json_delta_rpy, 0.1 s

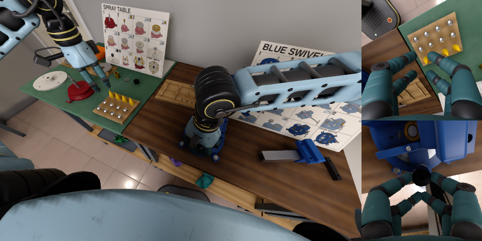R 280 -13 93, 0 0 -100, -42 -91 0, 24, tips 18 -20 130, 19 20 131, -19 4 128, -19 -5 128. L 400 350 181, 0 0 -100, 62 79 0, 16, tips 19 17 131, 19 -16 131, -19 -16 131, -19 16 131. Base. Camera 123 15 455, 55 10 -83, 19 -98 0

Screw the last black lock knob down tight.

{"right": {"position": {"x": 0.4, "y": 1.0, "z": 0.9}, "rotation": {"roll": 0.1, "pitch": 0.4, "yaw": -3.4}, "grip": 0.08}}
